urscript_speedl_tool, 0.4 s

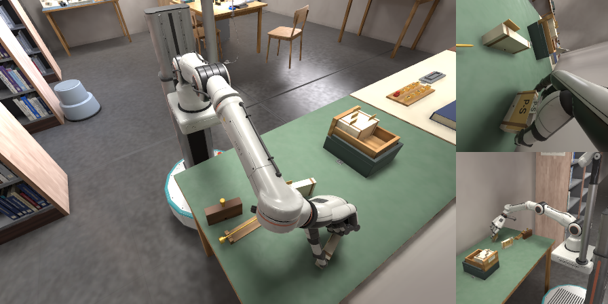R 262 622 261, 41 84 -34, 66 -2 75, 82, tips 21 -5 177, 21 136 178, 9 62 96, -14 57 86, -30 57 78. Base. Camera 1492, -4 70 71, 100 6 0

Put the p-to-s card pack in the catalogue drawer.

speedl(in_tool([0.000, -0.002, -0.001, 0.00, 0.00, 0.00]), a=5)
rq_move(129)
set_thumb([0.000, 0.000, 0.000])
set_index([0.000, 0.000, 0.000])
set_middle([0.000, 0.003, -0.012])
set_ring([-0.002, 0.003, -0.011])
set_little([-0.002, 0.004, -0.009])
set_base([-0.015, 0.122, 0.000])
